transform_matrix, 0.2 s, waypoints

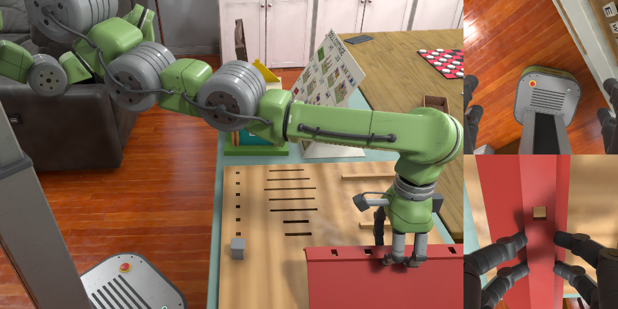R 329 -735 120, 1 1 -100, 71 70 2, 24, tips 19 -20 146, 18 20 145, -18 20 146, -18 -20 145. L 400 123 128, 0 0 -100, 17 -98 0, 126, tips 18 74 147, 18 -74 147, -18 -74 147, -18 74 147. Base. Camera -202 -877 679, 56 60 -57, 71 -71 -4
right matrix: -0.702 0.712 0.012 0.329 0.712 0.702 0.010 -0.735 -0.001 0.016 -1.000 0.120; gripper: 0.024; thumb: 0.019 -0.020 0.146; index: 0.018 0.020 0.145; middle: -0.018 0.020 0.146; ring: -0.018 -0.020 0.145
left matrix: 0.985 0.173 -0.002 0.400 0.173 -0.985 -0.001 0.123 -0.002 0.001 -1.000 0.128; gripper: 0.126; thumb: 0.018 0.074 0.147; index: 0.018 -0.074 0.147; middle: -0.018 -0.074 0.147; ring: -0.018 0.074 0.147
base: 0.000 0.000 0.000

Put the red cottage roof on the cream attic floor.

right matrix: -0.696 0.718 0.012 0.336 0.718 0.695 0.016 -0.732 0.003 0.019 -1.000 0.178; gripper: 0.009; thumb: 0.019 0.001 0.137; index: 0.018 -0.009 0.131; middle: -0.018 -0.010 0.132; ring: -0.018 0.010 0.132
left matrix: 0.986 0.166 -0.006 0.400 0.166 -0.986 0.001 0.123 -0.006 -0.002 -1.000 0.128
base: 0.001 0.000 0.001
